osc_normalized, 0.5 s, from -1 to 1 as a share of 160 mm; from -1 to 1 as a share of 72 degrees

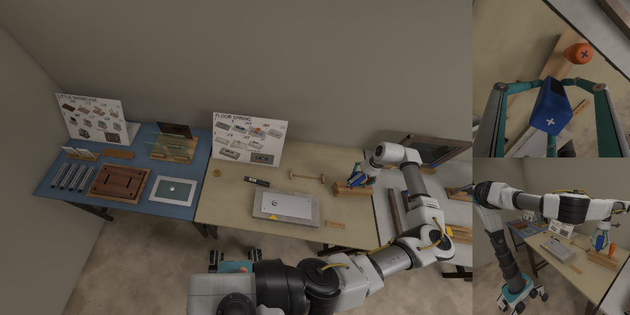R 478 -628 142, 0 1 -100, -100 4 1, 43, tips 0 -25 199, 25 16 199, -25 16 199. Base. Camera 50 -15 1156, 50 0 -87, -1 -100 -1

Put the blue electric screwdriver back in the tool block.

[0.000, 0.000, 0.000, 0.000, 0.000, 0.000, 0.41, -0.003, -0.065, 0.005, 0.111, 0.046, 0.022, -0.111, 0.046, 0.022, 0.000, 0.000, 0.000]
